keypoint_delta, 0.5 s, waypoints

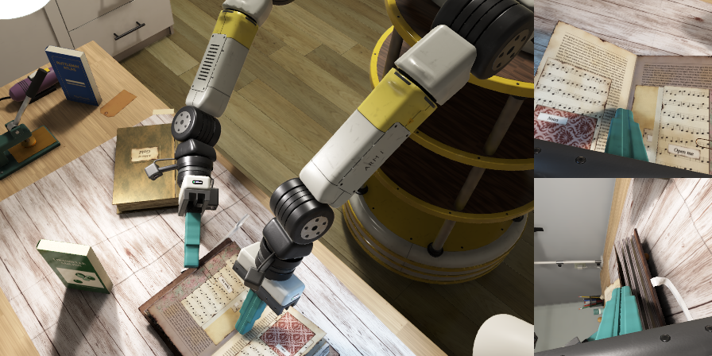R -140 826 422, 1 28 -96, -25 93 27, 0. L -44 861 318, -34 88 -33, -68 1 74, 0. Camera 896, 0 81 59, 100 1 0

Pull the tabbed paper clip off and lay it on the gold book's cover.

R491494511500497498498505500 L500504500497500504503500497
